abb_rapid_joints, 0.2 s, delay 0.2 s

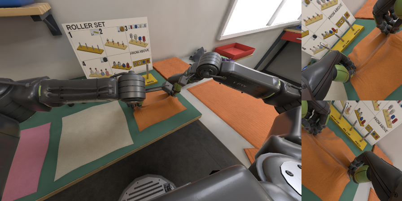R joints 76 71 -64 124 -105 70 -149, 440 -246 29, 1 0 -100, 92 39 1, 0, tips 16 45 122, 20 60 126, 4 57 124, -12 52 122, -28 54 109. L joints 96 9 -87 113 59 -96 96, 411 -65 30, 2 -1 -100, -100 9 -2, 0, tips 15 -45 122, 22 -56 125, 4 -54 124, -13 -51 122, -28 -52 109. Torso joints 268. Base. Head -17 46. Camera 98 -25 390, 66 -21 -72, -30 -96 0
T_ROB_R: MoveAbsJ [75.6,71.1,-63.7,124.2,-105.3,70.4,-149.4], vmax, fine, tool0;
T_ROB_R: g_MoveTo 0.0;
T_ROB_R: Set_thumb [16.5,44.9,121.8];
T_ROB_R: Set_index [19.8,59.9,125.7];
T_ROB_R: Set_middle [4.4,56.7,124.4];
T_ROB_R: Set_ring [-12.5,51.9,121.9];
T_ROB_R: Set_little [-27.9,53.8,109.3];
T_ROB_L: MoveAbsJ [96.4,9.1,-87.0,112.7,59.4,-96.1,96.3], vmax, fine, tool0;
T_ROB_L: g_MoveTo 0.0;
T_ROB_L: Set_thumb [15.2,-45.3,121.9];
T_ROB_L: Set_index [21.7,-55.5,125.0];
T_ROB_L: Set_middle [4.0,-54.5,123.9];
T_ROB_L: Set_ring [-12.8,-50.6,121.9];
T_ROB_L: Set_little [-27.9,-52.0,109.0];
Set_torso [268.3];
Set_base [0.0,0.0,0.0];
Set_head [-17.2,45.9];

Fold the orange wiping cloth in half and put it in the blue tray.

T_ROB_R: MoveAbsJ [78.6,70.2,-61.7,123.0,-102.1,74.0,-150.2], vmax, fine, tool0;
T_ROB_R: Set_thumb [21.6,79.1,100.0];
T_ROB_R: Set_index [19.8,32.9,113.7];
T_ROB_R: Set_middle [4.9,45.8,119.4];
T_ROB_R: Set_ring [-12.5,51.6,121.8];
T_ROB_L: MoveAbsJ [98.6,9.1,-84.1,111.8,62.4,-97.8,94.6], vmax, fine, tool0;
T_ROB_L: Set_thumb [21.1,-80.2,98.9];
T_ROB_L: Set_index [19.5,-32.2,113.7];
T_ROB_L: Set_middle [5.0,-45.0,119.7];
T_ROB_L: Set_ring [-12.8,-50.5,121.9];
T_ROB_L: Set_little [-27.8,-52.4,109.0];
